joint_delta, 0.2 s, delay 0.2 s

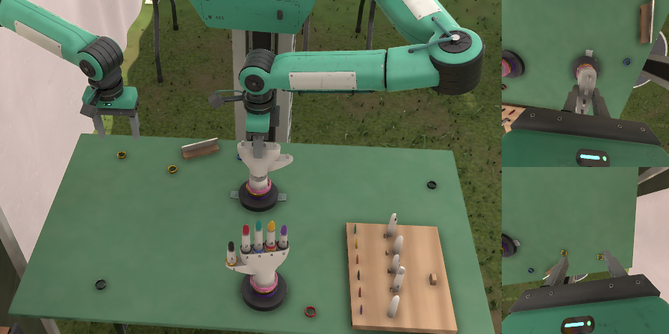R joints 82 62 -97 128 -101 81 -117, 434 -260 171, -1 1 -100, 8 -100 -1, 70. L joints 87 29 -102 122 -101 80 9, 427 64 165, 2 0 -100, -100 -8 -2, 26. Torso joints 668. Base. Camera 1388 207 1094, -69 -12 -71, -16 99 -1

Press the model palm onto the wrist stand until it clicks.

L495499496498493497500474 B500500500
